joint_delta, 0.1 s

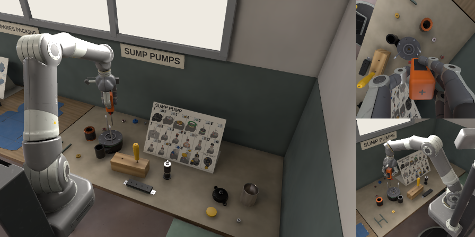R joints -32 28 -22 92 -6 69 -43, 625 163 291, 5 3 -100, 87 49 6, 35, tips 0 -22 175, 30 15 177, 0 36 178, -30 14 176. Torso joints 788. Base. Camera -296 -571 1029, 76 28 -59, 37 -93 4

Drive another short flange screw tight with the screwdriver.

R497531488482515486560485t500525490i500498499m500460485r500500500 B500500500
